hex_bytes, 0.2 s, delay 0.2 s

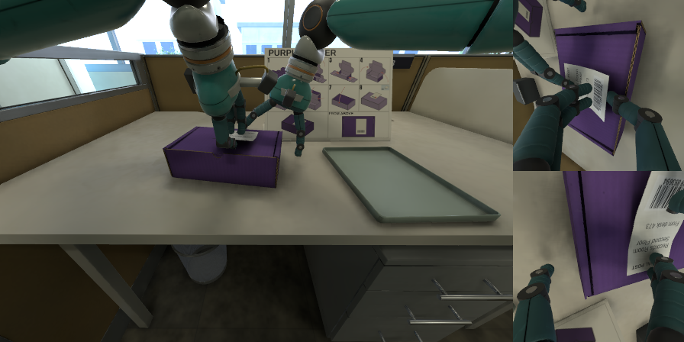R 38 164 410, -32 95 6, -93 -32 17, 126, tips 0 -75 145, 12 79 144, -12 80 144. L -46 122 332, 8 85 52, -15 52 -84, 18, tips 0 18 146, 12 -17 147, -12 -17 147. Base. Head 0 32. Camera 222, 0 53 85, 100 0 0

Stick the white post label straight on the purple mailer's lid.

8008008008008008000BF8008008008007EF7FD8007D880D8028257EC800800800DB9800800800800800800800800800800800800800800
